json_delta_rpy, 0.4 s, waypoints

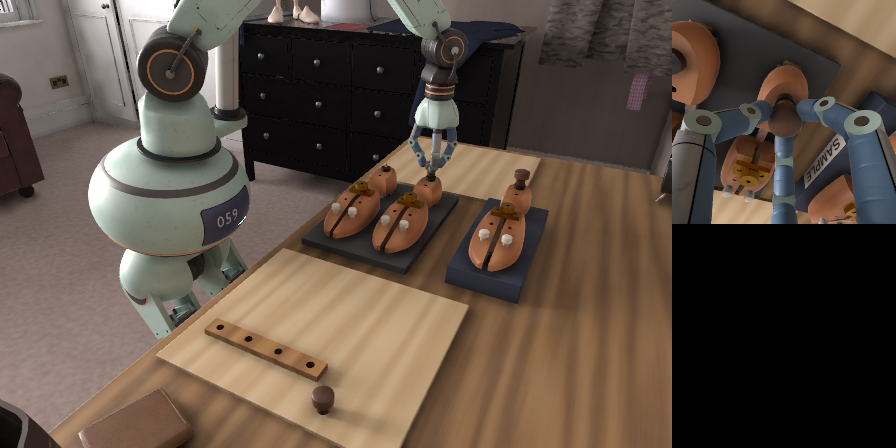R 393 319 111, 0 -1 -100, 99 -12 0, 25, tips 0 -20 146, 18 10 146, -17 10 146. Base. Camera 701 -684 538, -42 76 -49, 88 48 0

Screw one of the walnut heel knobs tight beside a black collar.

{"arm": {"position": {"x": 0.0, "y": 0.1, "z": -1.1}, "rotation": {"roll": 0.2, "pitch": -0.3, "yaw": -51.4}, "grip": 0.07, "thumb": {"thumb_x": 0.0, "thumb_y": 4.6, "thumb_z": -2.3}, "index": {"index_x": -9.6, "index_y": -2.3, "index_z": -3.7}, "middle": {"middle_x": 8.7, "middle_y": -3.4, "middle_z": -4.0}}, "base": {"forward": 0.0, "left": 0.1, "turn_left": 0.0}}
